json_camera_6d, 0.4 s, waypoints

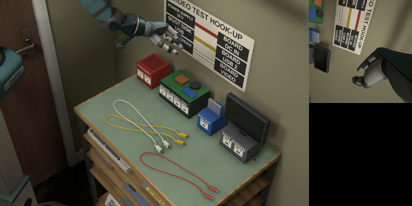R 76 -182 1465, 73 68 0, 55 -58 60, 8, tips 15 30 124, 15 63 125, 6 44 74. Base. Camera 1382, 0 -72 -70
{"arm": {"position": [0.076, -0.182, 1.465], "rotation": [-0.406, 0.435, 0.803, 0.551, -0.584, 0.595], "gripper": 0.008, "thumb": [0.015, 0.030, 0.124], "index": [0.015, 0.063, 0.125], "middle": [0.006, 0.044, 0.074]}, "base": [0.000, 0.000, 0.000]}

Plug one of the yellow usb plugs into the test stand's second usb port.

{"arm": {"position": [0.077, -0.111, 1.534], "rotation": [-0.407, 0.435, 0.803, 0.549, -0.586, 0.596], "gripper": 0.009, "thumb": [0.015, 0.029, 0.125], "index": [0.015, 0.063, 0.126], "middle": [0.006, 0.044, 0.074]}, "base": [0.000, 0.000, 0.000]}
